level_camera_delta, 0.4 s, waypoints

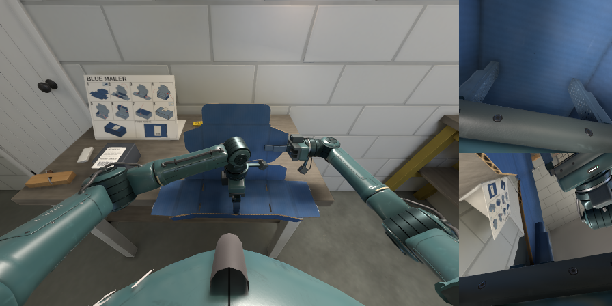R 134 374 434, -100 1 3, -3 -29 -96, 2. L 21 496 318, 1 100 0, 2 0 -100, 99. Base. Head 0 43. Camera 1352, 0 68 73, 100 0 0

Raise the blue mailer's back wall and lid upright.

R498500497499500499498 L498508513498501500501 B500500500 E500500
